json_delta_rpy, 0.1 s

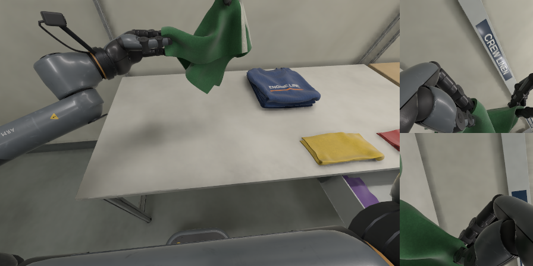R 560 -95 1291, 20 -54 -81, 94 34 1, 3, tips 19 33 123, 24 53 126, 6 51 125, -13 48 121. L 523 40 1222, 0 -100 7, -100 0 9, 0, tips 14 -41 124, 24 -50 125, 6 -52 125, -13 -47 121. Base. Head -5 52. Camera 125 -7 1365, 61 -5 -79, -9 -100 0

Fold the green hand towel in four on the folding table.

{"right": {"position": {"x": -0.5, "y": 0.1, "z": -3.5}, "rotation": {"roll": 0.7, "pitch": 0.0, "yaw": -0.4}, "grip": 0.00}, "left": {"position": {"x": 1.6, "y": 3.5, "z": 5.5}, "rotation": {"roll": 2.5, "pitch": -0.4, "yaw": 1.6}}}
